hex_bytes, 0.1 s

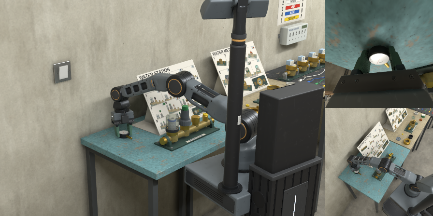R -181 867 2009, 6 99 -14, 93 0 38, 48. Camera 885, 0 35 94, 100 0 0

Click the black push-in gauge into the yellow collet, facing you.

7E17FE7288108247FE972
